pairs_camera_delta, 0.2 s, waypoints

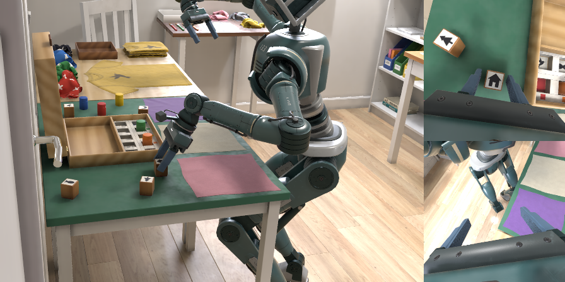R -23 -415 2187, 48 88 -6, -61 28 -74, 110. L -154 64 1614, -54 81 22, -25 -40 88, 55. Base. Camera 1525, 6 -91 -41

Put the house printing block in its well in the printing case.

R: position x=+0 y=+0 z=+0 | L: position x=+0 y=+5 z=+2 rotation rx=+0.0 ry=+0.4 rz=+0.2 | base forward=+0 left=+0 turn_left=+0.0
